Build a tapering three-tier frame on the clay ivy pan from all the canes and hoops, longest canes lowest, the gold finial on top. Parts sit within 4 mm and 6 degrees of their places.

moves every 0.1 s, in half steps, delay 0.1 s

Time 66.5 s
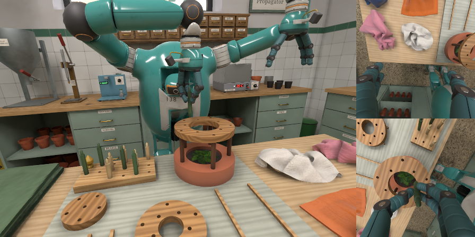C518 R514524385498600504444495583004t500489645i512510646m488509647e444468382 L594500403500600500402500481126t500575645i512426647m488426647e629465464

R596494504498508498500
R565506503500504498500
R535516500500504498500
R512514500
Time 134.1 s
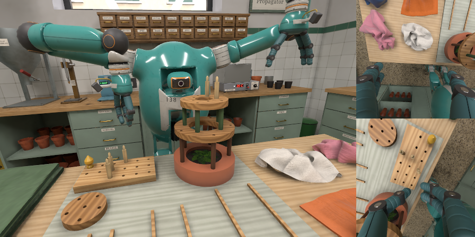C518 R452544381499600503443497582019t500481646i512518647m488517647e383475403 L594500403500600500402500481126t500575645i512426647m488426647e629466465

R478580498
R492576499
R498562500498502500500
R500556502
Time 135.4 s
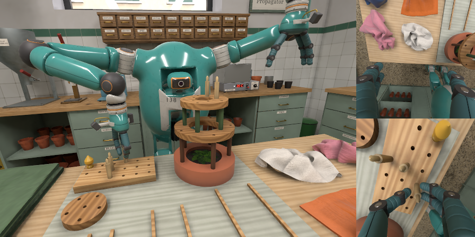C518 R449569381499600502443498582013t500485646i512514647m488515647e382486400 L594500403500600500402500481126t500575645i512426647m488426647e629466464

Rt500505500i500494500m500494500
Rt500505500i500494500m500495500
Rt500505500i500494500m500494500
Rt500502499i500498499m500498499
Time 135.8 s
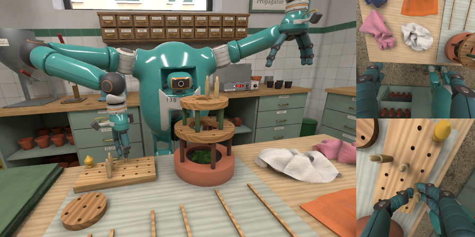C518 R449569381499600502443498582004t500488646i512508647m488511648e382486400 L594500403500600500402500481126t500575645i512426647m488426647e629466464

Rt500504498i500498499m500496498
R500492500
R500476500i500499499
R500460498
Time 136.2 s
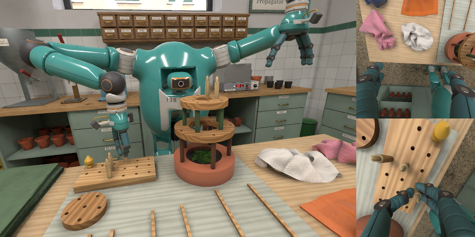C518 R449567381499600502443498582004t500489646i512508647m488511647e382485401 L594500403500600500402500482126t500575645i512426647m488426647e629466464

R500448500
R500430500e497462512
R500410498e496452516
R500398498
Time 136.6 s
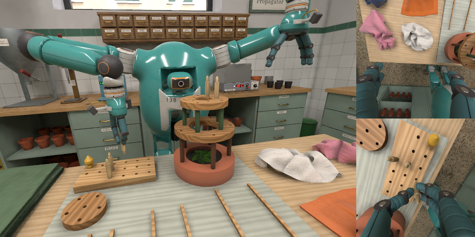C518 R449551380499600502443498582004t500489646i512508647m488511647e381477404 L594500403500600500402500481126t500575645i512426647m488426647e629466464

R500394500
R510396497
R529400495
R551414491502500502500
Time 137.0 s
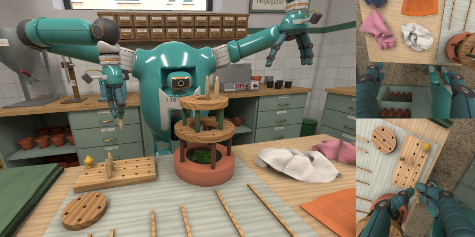C518 R451528380499600502444498582004t500489646i512508647m488511647e382469405 L594500403500600500402500481126t500575645i512426647m488426647e629466464

R576432487e567470452
R590450485502502502500
R598462484500504500500
R602470484500504500500
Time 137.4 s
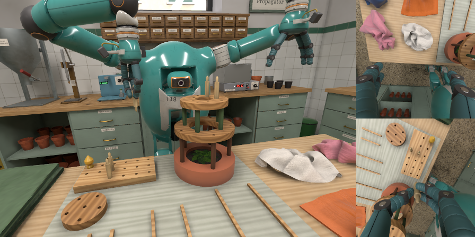C518 R470516377498600503445497583004t500489646i512508647m488511647e399464394 L594500403500600500402500481126t500575645i512426647m488426647e629465465

R600468484
R600466484500502500500
R600466484500504500500
R602468484
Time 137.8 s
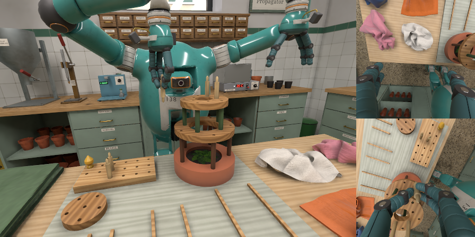C518 R492508373498600504447496584004t500489646i512508647m488511647e422460386 L594500403500600500402500481126t500575645i512426647m488426647e629465464

R602470484500502498500e601480494
R600470484500504498500
R596472483
R576490487
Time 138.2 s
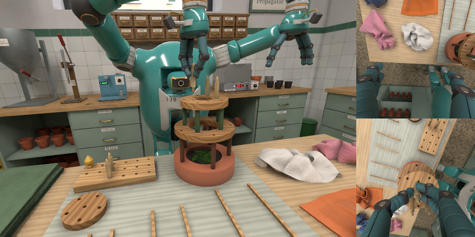C518 R515502370498600504448495586004t500489646i512508647m488511647e445457386 L594500403500600500402500481126t500575645i512426647m488426647e629465464

R543516492
R515526495
R502516498500502500500
hold
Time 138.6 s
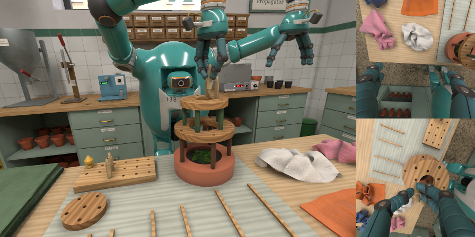C518 R520505369498600504449495586004t500489646i512508647m488511647e451459386 L594500403500600500402500482126t500575645i512426647m488426647e629465464

hold
hold
hold
Ri500499500m500495498
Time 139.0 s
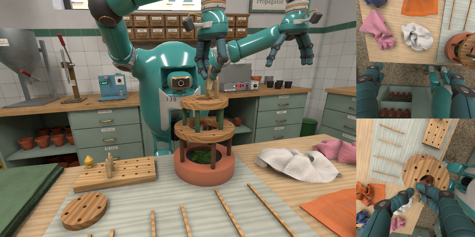C518 R521505369498600504449495586004t500489646i512508647m488511647e451459386 L594500403500600500402500481126t500575645i512426647m488426647e629465465

hold
hold
R496512500500500496500
R492524499
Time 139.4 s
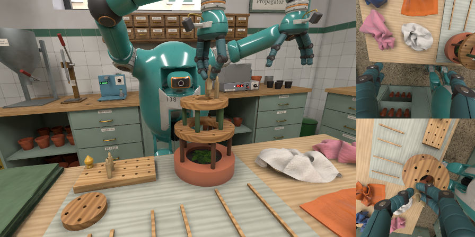C518 R520506369499600504449496586004t500489646i512508647m488511647e450459386 L595500403500600500402500481126t500575645i512426647m488426647e629465465

R492526499500500496500
R496522500
R500524500
R500526500
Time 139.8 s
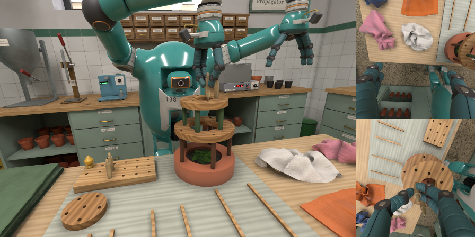C518 R519511369501600504449497586004t500489646i512508647m488511647e447462384 L594500403500600500402500481126t500575645i512426647m488426647e629465465

R500518500
hold
hold
hold
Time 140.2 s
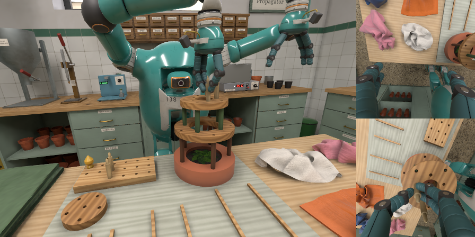C518 R519514369501600504449497586003t500489646i512508647m488511647e447463384 L594500403500600500402500481126t500575645i512426647m488426647e629465465

Rt500502499i500500499m500498499
Rt500499500i500500501m500499500
Rt500498500i500502500m500501500
Rt500497500i500503500m500503500
Rt500496500i500505500m500504500
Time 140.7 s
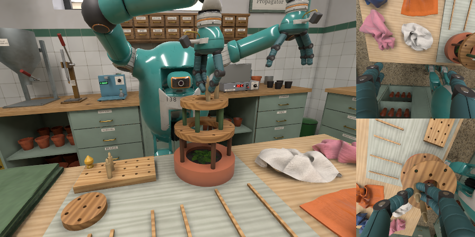C518 R519514369501600504449497586007t500487646i512509647m488512647e447463384 L594500403500600500402500481126t500575645i512426647m488426647e629465465

Rt500494500i500509500m500507500
Ri500507500m500505500
hold
Rt500499500m500500499
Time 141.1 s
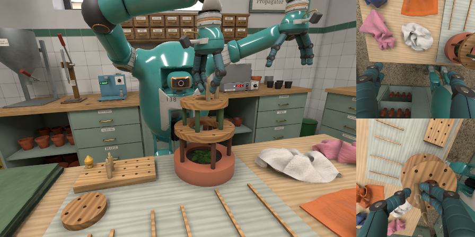C518 R519514369501600504449497586019t500481646i512517647m488518647e447463384 L594500403500600500402500481126t500575645i512426647m488426647e629465465

hold
R500488500
R500464500
R486460501500498502500
R460478500500496502500
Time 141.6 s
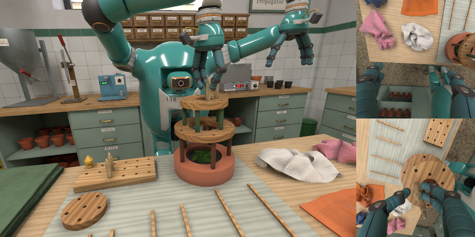C518 R519509369501600504449497586019t500481646i512518647m488517646e447460385 L594500403500600500402500481126t500575645i512426647m488426647e629465465

R434508500500494500500
R418536500500492500500
R412552499500490500500
R412556499498490500500
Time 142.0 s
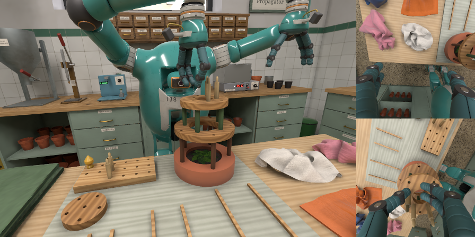C518 R504513369500600504444497583019t500481646i512518647m488517646e430464384 L594500403500600500402500481126t500575645i512426647m488426647e629465465

R411558501500490500500
R411558501500490502500
R412558499500492502500
R412556499500492500500e421520524
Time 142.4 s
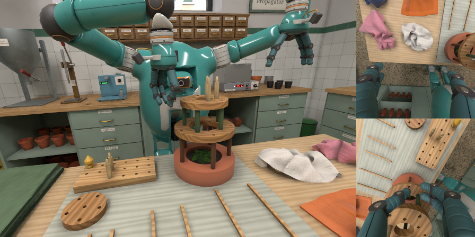C518 R484525369499600503438497579019t500481646i512518647m488517646e410470386 L594500403500600500402500481126t500575645i512426647m488426647e629465465

R411556501500490500500e423518531
R413556502500490502500
R412556499498492502500
R412558499500492500500
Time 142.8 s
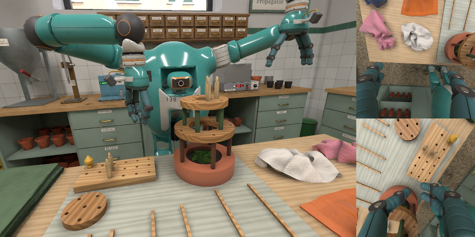C518 R465538369499600502433497574019t500481646i512518647m488517646e394475394 L594500403500600500402500481126t500575645i512426647m488426647e629465465

R412556499500490500500
R412556499498490502500
R428558501
R456562502500496500500
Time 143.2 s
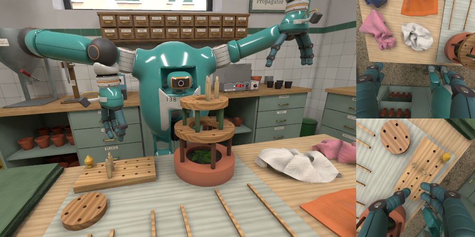C518 R445551369498600502428497570019t500481646i512518647m488517646e381479403 L594500403500600500402500481126t500575645i512426647m488426647e629465465

R480562500e492516503
R492556499
R500550500
R500544500
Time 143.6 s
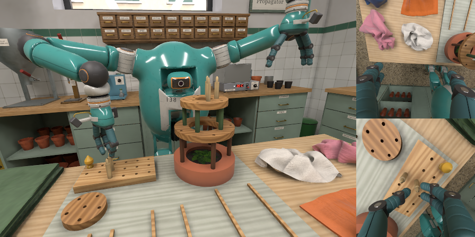C518 R441564369498600502427497568019t500481646i512518647m488517646e381483403 L594500403500600500402500481126t500575645i512426647m488426647e629466464

R500530500
R500514500
hold
hold
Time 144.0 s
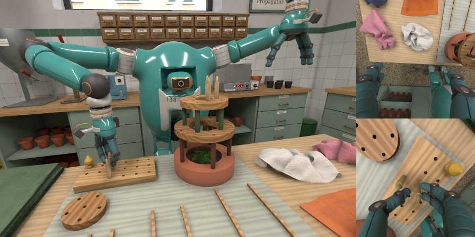C518 R441569369498600502427497569019t500481646i512518647m488517646e381485402 L594500403500600500402500481126t500575645i512426647m488426647e629466464

hold
R502500502
R502500504
hold
hold
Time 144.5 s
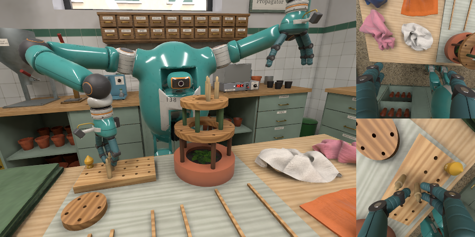C518 R441569369498600502427497568019t500481646i512518647m488517646e381485402 L594500403500600500402500481126t500575645i512426647m488426647e629466464

hold
Rt500506500i500494500m500496501
hold
Rt500506500m500495500
Rt500506500i500494500m500494500
Rt500506500i500494500m500494500
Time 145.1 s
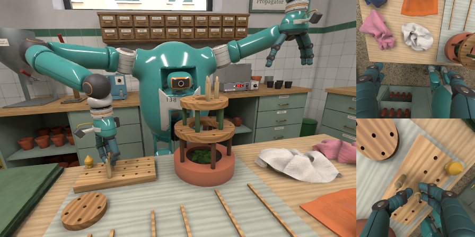C518 R441569369498600502427497569008t500487646i512512647m488513647e381485402 L594500403500600500402500481126t500575645i512426647m488426647e629466464

Rt500504500i500494500m500494500
Rt500502499i500496499m500498499
Rt500505497i500497498m500496497
R500492500m500496498
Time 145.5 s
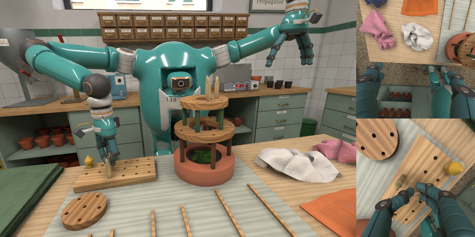C518 R441569369498600502427497569004t500489647i512509647m488511648e381485402 L594500403500600500402500481126t500575645i512426647m488426647e629466464

R502476500t500505498
R502458500
R502446500
R510432503
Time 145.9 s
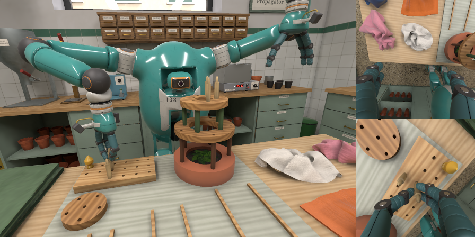C518 R441563369498600502427498569003t500490646i512509647m488511647e380482403 L594500403500600500402500481126t500575645i512426647m488426647e629466464

R524414504
R541410508500502500500
R559416514502508500500e534466477
R573426517502512500500e548468466
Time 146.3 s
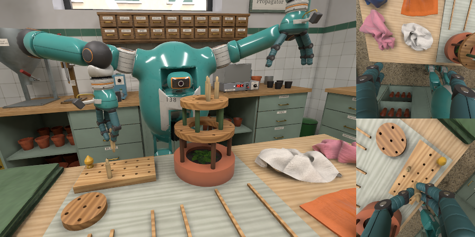C518 R448544371498600501428498570003t500490646i512509647m488511647e384475401 L594500403500600500402500481126t500575645i512426647m488426647e629466464

R581434516502512502500e558472460
R585440518502510500500
R587436519500510500500
R586438521502510500500
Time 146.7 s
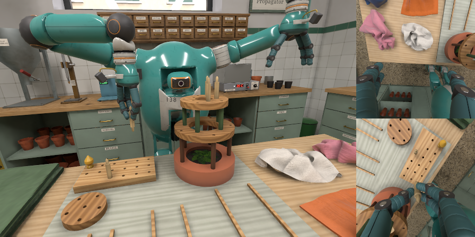C518 R466529375498600502434497576003t500490646i512509647m488511647e398469393 L594500403500600500402500481126t500575645i512426647m488426647e629466464

R587438519502510500500
R585438518500510500500
R585438518500510500500
R584440520502510500500e581460490
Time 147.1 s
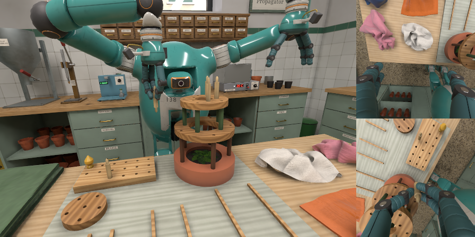C518 R485515379498600503441497580003t500490646i512509647m488511647e415462387 L594500403500600500402500481126t500575645i512426647m488426647e629466464

R584440520502510500500
R585444518500510498500
R585454518500510498500
R565480514
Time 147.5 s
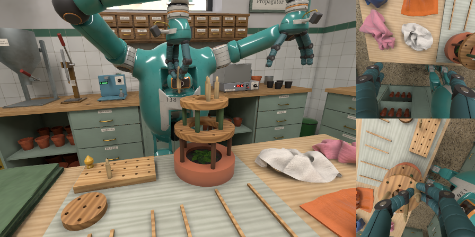C518 R504503384499600504447496585003t500490646i512509647m488511647e434454387 L594500403500600500402500481126t500575645i512426647m488426647e629466464

R533516507500502500500
R510528501
R500516500
hold
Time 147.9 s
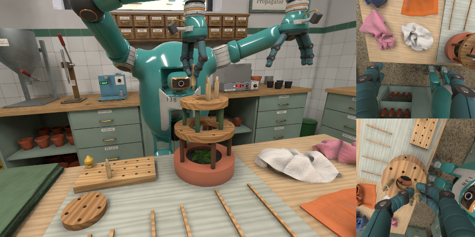C518 R511505385499600504449496586003t500490646i512509647m488511647e438455386 L594500403500600500402500481126t500575645i512426647m488426647e629466464

hold
hold
hold
hold
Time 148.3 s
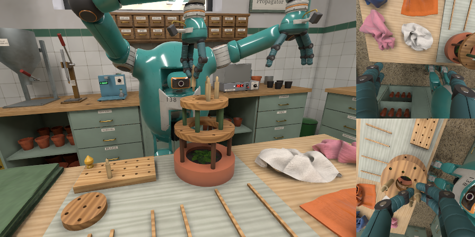C518 R511505385499600504449496586003t500490646i512509647m488511647e438455386 L594500403500600500402500481126t500575645i512426647m488426647e629466464

R500514498500500498500
R500526498500500496500
R498528498
R498524500500500498500
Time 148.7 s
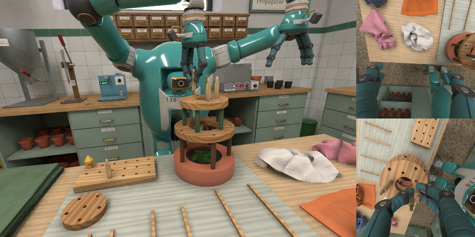C518 R511509385500600504448497586003t500490646i512509647m488511647e437458385 L594500403500600500402500481126t500575645i512426647m488426647e629466464

R500524500
R500524500
R500516500
R500506500
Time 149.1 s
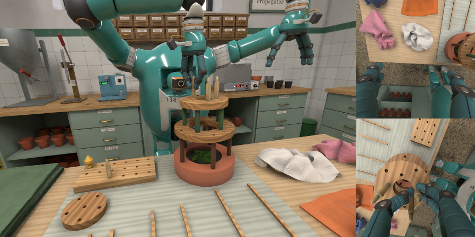C518 R511514385501600504448497586003t500490646i512509647m488511647e436460384 L594500403500600500402500481126t500575645i512426647m488426647e629466464

hold
R500502500
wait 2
Rt500502499i500499500m500497499
Rt500499500i500500501m500499500
Rt500498500i500502500m500502500
Rt500497500i500503500m500503500
Rt500496500i500504500m500505500
Rt500493500i500508500m500507500
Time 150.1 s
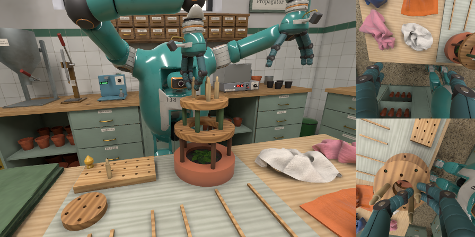C518 R511514385501600504449497586009t500486646i512511647m488514647e436460384 L594500403500600500402500481126t500575645i512426647m488426647e629466464

Rt500495500m500505500
hold
Ri500502500m500500499
hold
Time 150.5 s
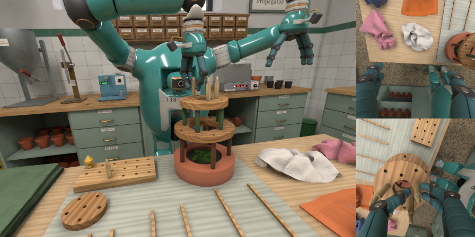C518 R511514385501600504449497586019t500482646i512518647m488518647e436460384 L594500403500600500402500481126t500575645i512426647m488426647e629466464

R500486500
R500462500
R484460494
R455484484
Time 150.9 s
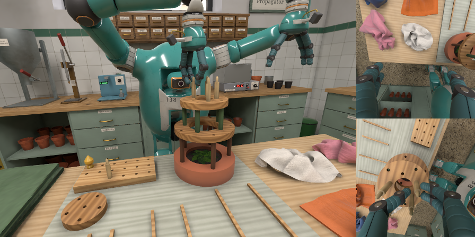C518 R510508384501600504449497586019t500482646i512518647m488517646e435457385 L595500403500600500402500481126t500575645i512426647m488426647e629466464

R432516473
R421544468
R415560468500500502500e421528506
R415564470e423528510
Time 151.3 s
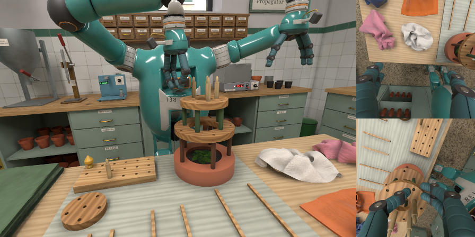C518 R493516378501600504449497586019t500482646i512518647m488517646e419462386 L594500403500600500402500481126t500575645i512426647m488426647e629466464

R417562470498500502500e424530515
R415566468e426534517
R415562468
R415564468
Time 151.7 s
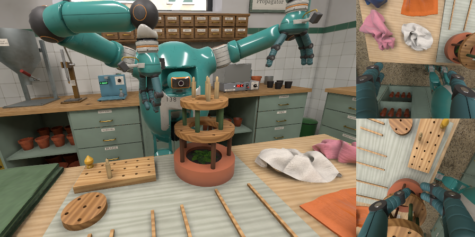C518 R474530371500600504449497586019t500481646i512518647m488517646e403469390 L594500403500600500402500481126t500575645i512426647m488426647e629466464

R415562468
R415564468498500502500
R417564468
R417564468
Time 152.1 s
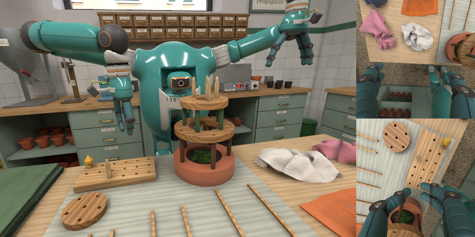C518 R455544364499600503449497586019t500481646i512518647m488517646e390476396 L594500403500600500402500481126t500575645i512426647m488426647e629466465

R426564473
R448566481e479518514
R471564489
R488560495498502500500
